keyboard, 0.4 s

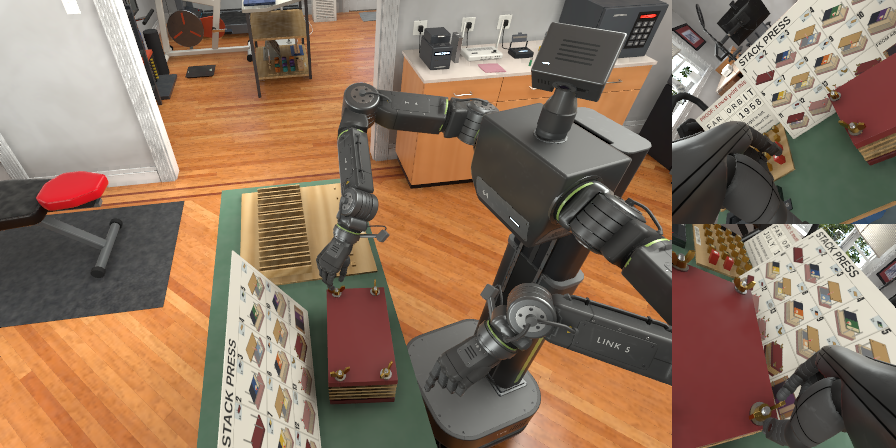R -13 777 637, 0 100 0, -65 0 -76, 10, tips 13 23 104, 13 56 105, 5 36 62, -8 34 56, -18 33 50. L 192 699 351, 0 100 0, 94 0 34, 59, tips 13 11 103, 13 -86 105, 6 -36 62, -8 -33 55, -18 -33 50. Base. Camera 922, -1 68 74, 100 2 0

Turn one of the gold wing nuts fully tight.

R> f13 x1
